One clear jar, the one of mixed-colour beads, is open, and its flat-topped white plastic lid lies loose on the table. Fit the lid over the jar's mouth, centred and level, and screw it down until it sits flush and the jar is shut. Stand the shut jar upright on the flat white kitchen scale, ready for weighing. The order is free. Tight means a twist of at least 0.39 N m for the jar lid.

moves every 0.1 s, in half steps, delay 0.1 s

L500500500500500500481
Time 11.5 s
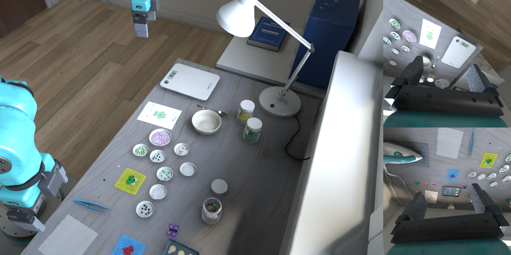C550 R430639319500600499516501599094 L464638477499600500516500599094

L510504497503506498500
L529510492507518492500
L558522483513534487500
L588534472522552483500
L605542459527566479500
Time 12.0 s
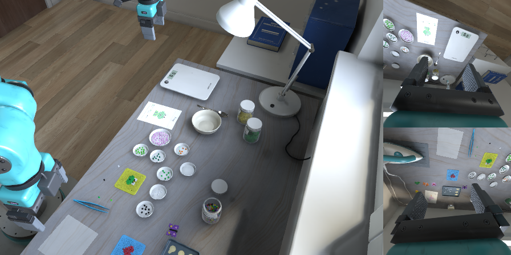C550 R430639319500600499516501599094 L477643473509599509539488591075

L612544448530574479500
L611544437532578480500
L605546426535578480500
L597546420535578480500
L589548413535578483500
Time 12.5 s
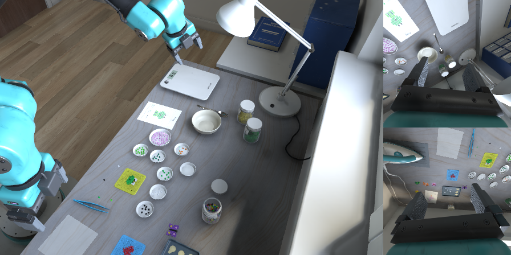C550 R430639319500600499516501599094 L505655456537590521583457536075

L580548405536578485500
L570550395539578485500
L559552391540576487500
L552554388539574488500
L542558384539572488500
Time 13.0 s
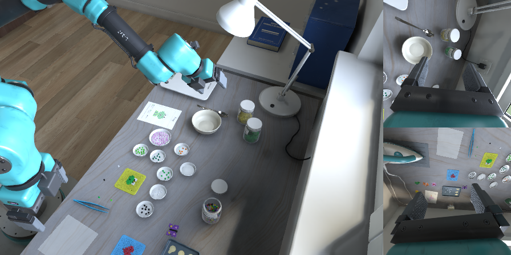C550 R430639319500600499516501599094 L523669428561578515575449458075

L531560380540572487500
L519562381540570487500
L512566382540570489500
L502568382540568489500
L492570382539566488500
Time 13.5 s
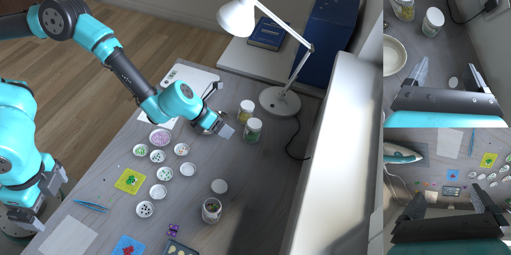C550 R430639319500600499516501599094 L528686396573568498525470408075

L484570388536564487500
L480570396536560487500
L479560418530548489500
L480542442519534492500
L490522467509518495500
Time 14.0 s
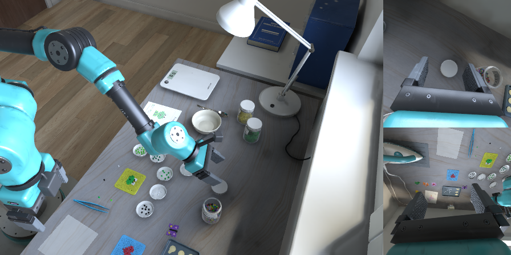C550 R430639319500600499516501599094 L523702372574564481476499403075

hold
L499502498500502500500
hold
hold
L503506500
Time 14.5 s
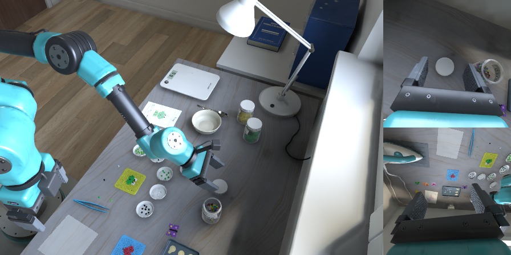C550 R430639319500600500516501599094 L522703370574564479473500404075

L506514498
L510524497
L515532496
L516534498
L515528496500500500471
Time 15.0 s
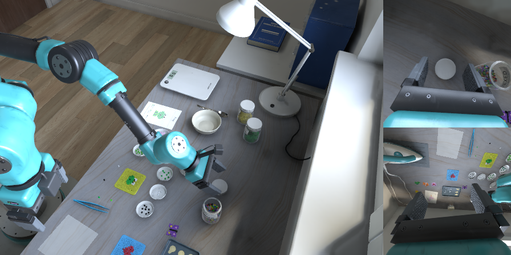C550 R430639319500600499516501599094 L525710370574564479473500404075

L512522496
L508516497
L504508499
hold
hold
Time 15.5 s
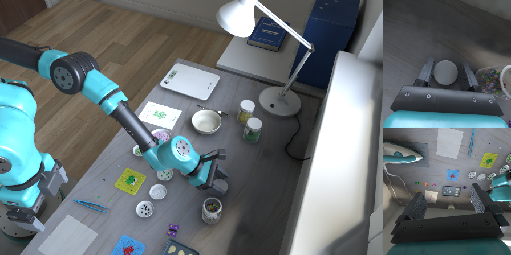C550 R430639319500600499516501599094 L527713369574564479473500404052

L500504500500500500493
hold
L500502500
L498494501
L492482503
L483462508
L471448515
L469446516
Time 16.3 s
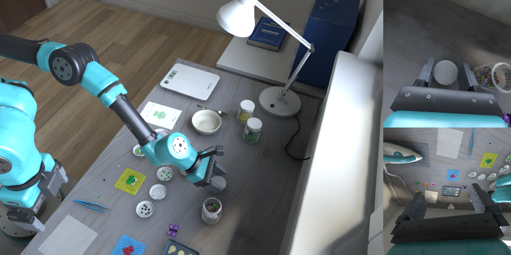C550 R430639319500600500516501599094 L523706371574564480473500404052

L473458514
L483476508
L494492505
hold
L500500500
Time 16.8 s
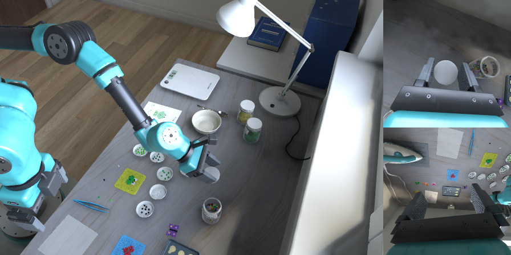C550 R430639319500600500516501599094 L520700373574564479473500404052

hold
R508506504504506499500 L499498511500498500500
R521518514510518497500 L496494531500494500500
R542534525521536494500 L492488565500490500500
R565548538531554491500 L485480598500484500500
R581560546539568492500 L480478622501480502500
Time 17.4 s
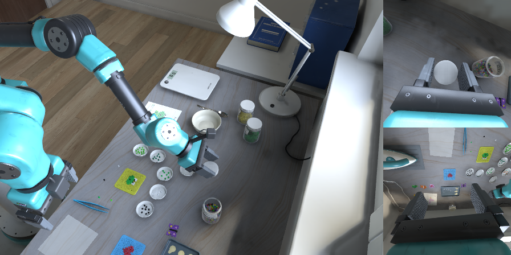C550 R436644323504599511535489593094 L518698383575564484479500402052

R588560545542574492500 L478478631501478502500
R592558540545576496500 L477484637500476500500
R594556536546578497500 L477490640500476500500
R592556530547578499500 L477496637500476503500
R591554526547576502500 L476496638498476501500
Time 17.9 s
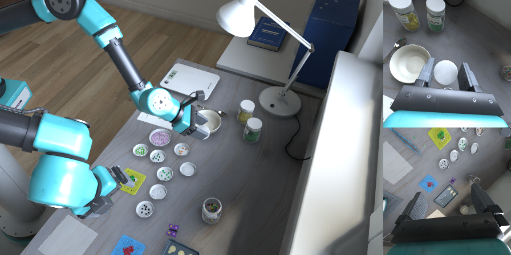C550 R460660335526588539583459537094 L512693419577564500500500400052

R589554520549576505500 L476500638500476500500
R587552514551574506500 L476504638501476502500
R583552506551574506500 L476506638501476502500
R581552503552572508500 L476508638500476500500
R578554495551570511500 L477514637500478500500
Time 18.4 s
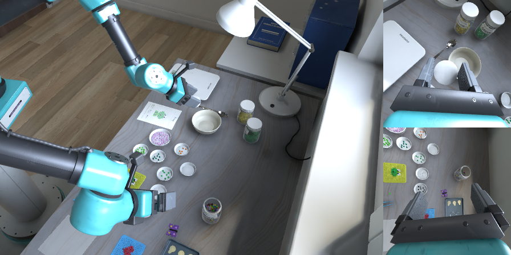C550 R484675339553570547583466456094 L505694456575565517522500402052

R572558492551568511500 L477518634500478500500
R568560496545558508500 L477524627500478500500
R562562502532542505500 L478532616500480500500
R552556508520524502500 L483540592503484500500
R533540510507510499500 L489544557501490502500
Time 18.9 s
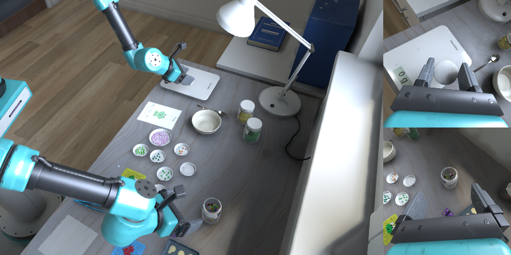C550 R502691339571558540550499413094 L499701490570564531541500409052

R518522506 L494542525500494500500
R506508505500500500500 L497536510
L501524502
L502514499
L499514498
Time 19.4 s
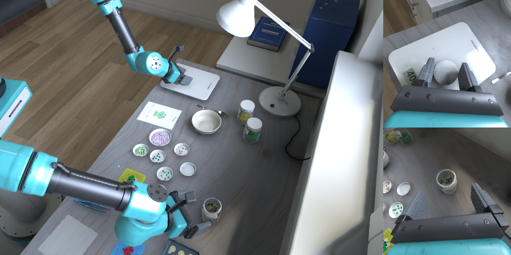C550 R505695340572557540548500412094 L498708496569564534544500410052

hold
hold
R509510505500500500486 L499514498500500503523
R520520512
R534534521 L503502500
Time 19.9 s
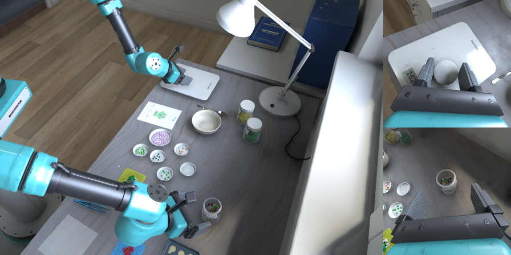C550 R507697341572557540548500412085 L497710495569564534544500410062

R492490493 L503500500
L499500498
L499500498500500500484
hold
L501500502
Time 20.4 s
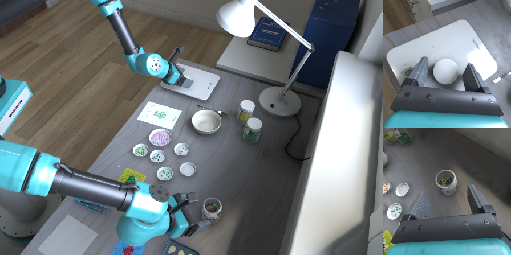C550 R507697341572557540548500412080 L497710496569564534544500410068

L500500500
R504504502 L500500500500500500516
R511512507
R524522514
R540534522 L502498499
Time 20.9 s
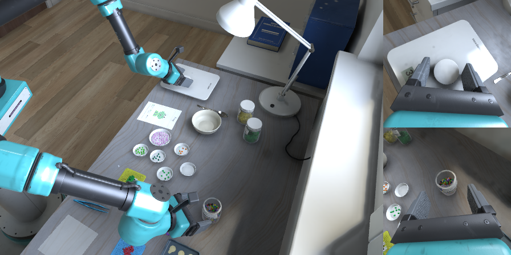C550 R508698342572557540548500412080 L497710496568564534544500410075

R546542527 L500494500
R544540527 L501486502500496500500
R534530521499500498469 L501480502497488502500
R523520513 L501480504495474506500
R515510506 L501484507492460509500
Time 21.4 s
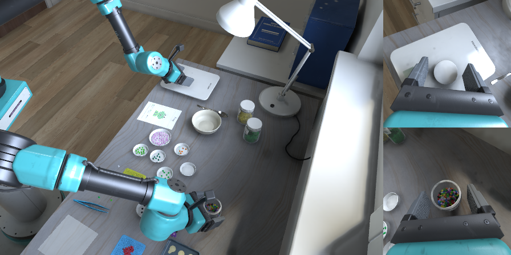C550 R519708348572557540549500413070 L497707496565566538550500414075

L496492505489448511500
R501502502 L494498505485440514500
L491500505483434514500
L492500503480430513500
L491500502477426510500
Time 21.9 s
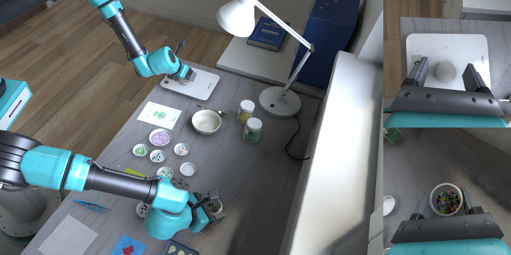C550 R520708349572557539548499412058 L496705498532578554587498451075

R498498501 L490500497475422507500
R496488501 L491500495470414503500
R490474500 L493500491466408499500
R480458503 L495500491467402493500
R471446505 L497498490467402487500
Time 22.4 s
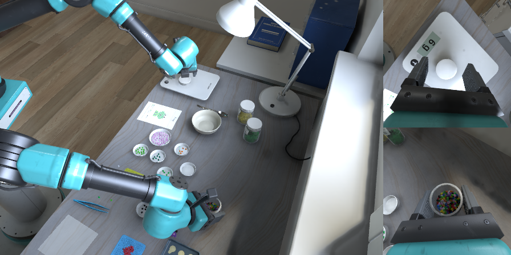C550 R518705349572557539548499412058 L494705497491592538596498529075

R472452504 L501498492471404482500
R480466500 L504500492476404478500
R490484500 L504502492480406475500
L505498496486412473500
L504498499491432479500
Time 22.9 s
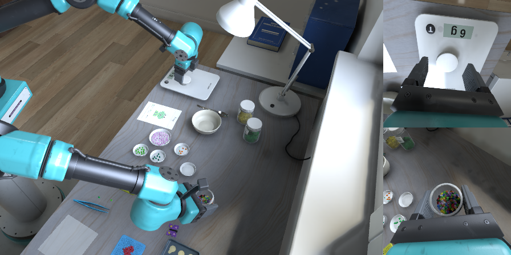C550 R513696349572557539548499412057 L495705494491600505536498593075

R500500500 L502498499493454485500
L499500498497476492500
L500500500
hold
hold
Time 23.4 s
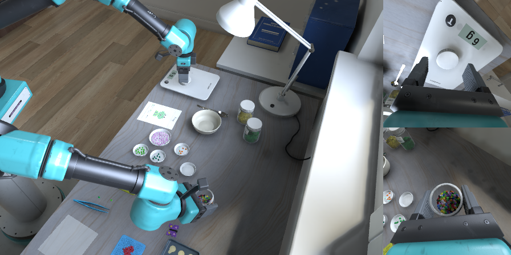C550 R513696350572557539548499412057 L495705494500600500506500600075

L501508502
L503520500
L503530500
L503534500
L501530502
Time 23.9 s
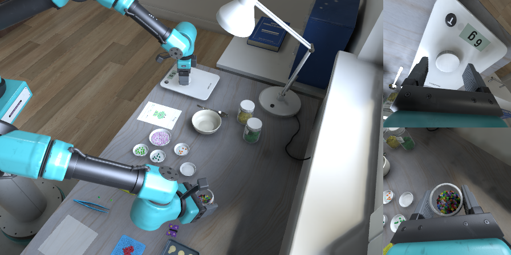C550 R513696349572557539548499412057 L496709494500600500507500600075

R500500503 L501522502500500500468
R498498514 L501510502
R497494532500498500500 L500506500
R493486563500494500500
R491482593500492500500
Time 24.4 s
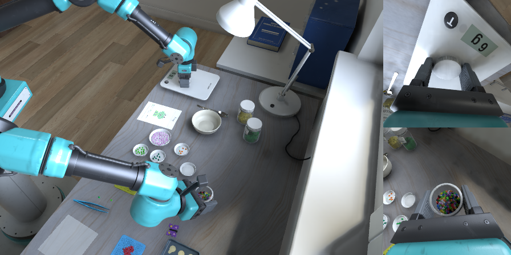C550 R513695354571557540549499413058 L496713494500600500507500600053

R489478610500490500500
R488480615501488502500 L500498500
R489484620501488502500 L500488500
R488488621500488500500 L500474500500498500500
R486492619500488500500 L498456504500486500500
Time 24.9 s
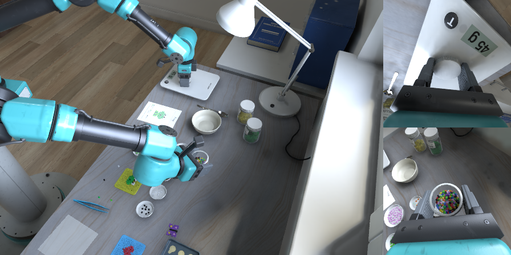C550 R510690385567558547558500418058 L496712495500600500506500600052

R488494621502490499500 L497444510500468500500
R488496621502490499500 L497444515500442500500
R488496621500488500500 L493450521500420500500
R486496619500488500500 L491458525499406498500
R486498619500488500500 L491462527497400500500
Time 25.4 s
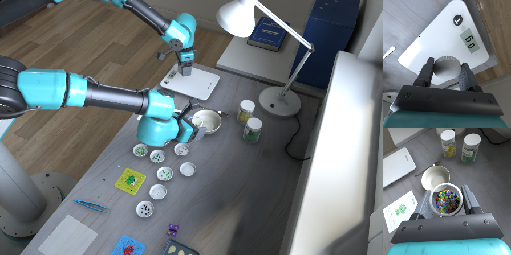C550 R506689418561557554566500425058 L495698498500600501457500590053

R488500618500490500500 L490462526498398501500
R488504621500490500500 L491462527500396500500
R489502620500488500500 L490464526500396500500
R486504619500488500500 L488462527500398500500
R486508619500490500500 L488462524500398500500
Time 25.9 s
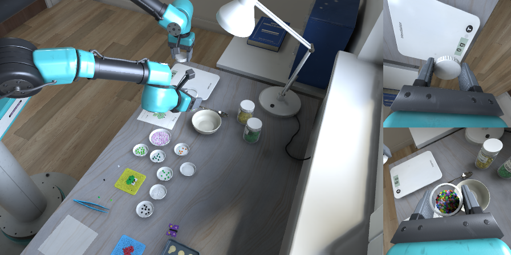C550 R502689451555557561574500433058 L492688506500600500401500515053

R488512621502490499500 L487462525499396498500
R489514620502488499500 L486466524499400498500
R488518615500488500500 L489468521500410500500
R488524611500490500500 L492476516498430501500
R489528600500492500500 L493484511498454501500
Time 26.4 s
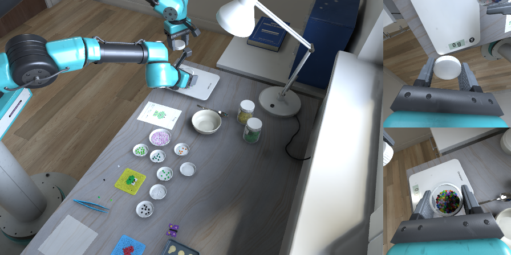C550 R499693484548558566581500441058 L489678512500600500427500432052

R491534570502494499500 L496494505500478500500
R495540542
R498538517 L500500500500498500500
R499532506500498500500
R502520499
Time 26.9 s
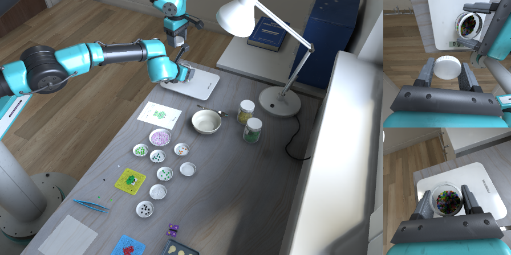C550 R497703498546557568583500444058 L488677513500600500438500421052

R502510499
hold
hold
hold
hold
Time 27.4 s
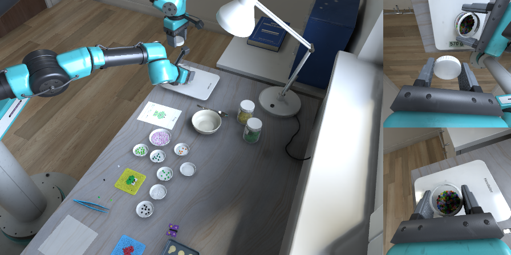C550 R497704498546557568583500444058 L488677513500600500438500421052

R499506498500500500536
R499504498
R500498500
R500494500
R498492497
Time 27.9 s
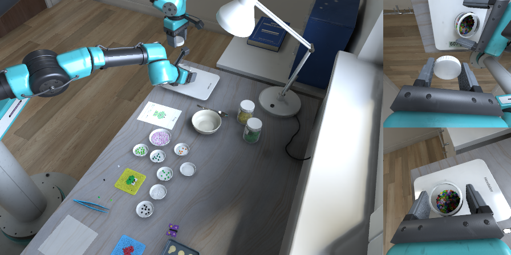C550 R497704497546557568583500444084 L488677513500600500438500421052

R494488489
R486474475
R475464464
R456462456502496503500
R440468455505490506500
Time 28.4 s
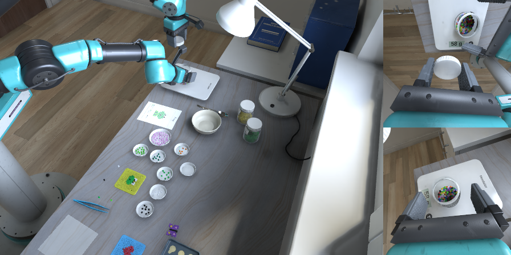C550 R493698492546557569583500445094 L488677513500600500438500421052

R427482471513482507500 L502502496
R418498493522476508500 L504506492
R428498505530478502500 L510514477500502500500
R444490513536484495500 L516524462500504500500
R463482511541490488500 L522532450500506500500
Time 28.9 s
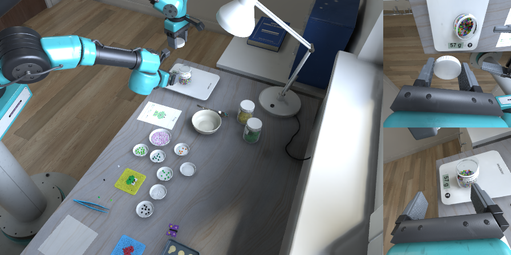C550 R473694487532544584591512460094 L490679509500600500437500422052

R487476503542500480500 L523536442500506500500
R507474489544512471500 L522540437500506500500
R528478471540526467500 L518532451
R546486454533536464500 L513520467499504498500
R544496456524536472500 L506508485
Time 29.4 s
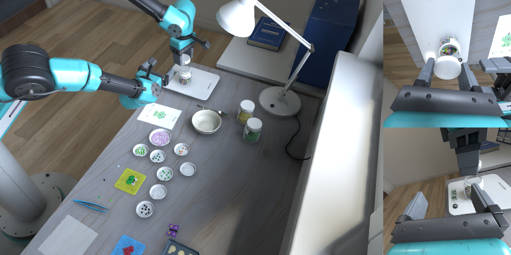C550 R474688484547503588588506453094 L495688495500600500434500425052

R531502465514526482500 L501502494
R515504481505514491500
R507504492
hold
R500500500
